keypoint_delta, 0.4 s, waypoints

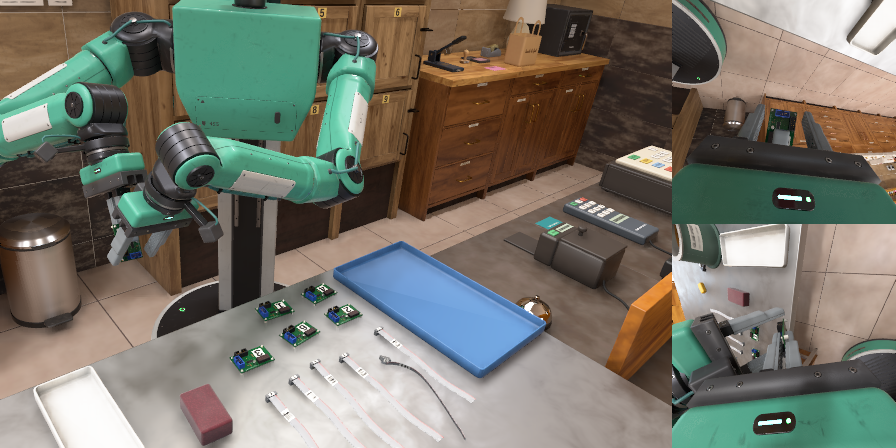R -291 449 758, 30 85 -43, -75 49 45, 6. L -276 469 742, -47 87 14, -58 -19 -79, 56. Camera 608, 4 46 88, 100 -9 0

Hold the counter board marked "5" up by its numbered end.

R511497502496501500505495495 L544472492501501499506504494
